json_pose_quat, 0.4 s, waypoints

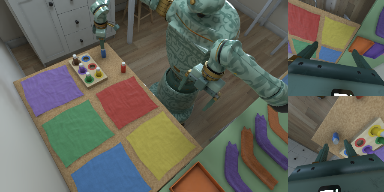R 501 -334 892, 1 0 -100, 61 80 1, 50. L 472 279 1084, 21 2 -98, -8 100 0, 110. Base. Camera 884 391 1636, -40 -35 -85, -77 63 11
{"right": {"position": [0.501, -0.334, 0.892], "rotation": [0.005, 0.320, 0.947, 0.002], "gripper": 0.050}, "left": {"position": [0.472, 0.279, 1.084], "rotation": [0.107, -0.038, 0.994, 0.004], "gripper": 0.110}, "base": [0.000, 0.000, 0.000]}

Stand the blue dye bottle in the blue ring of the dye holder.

{"right": {"position": [0.501, -0.335, 0.833], "rotation": [0.004, 0.320, 0.948, 0.001]}}
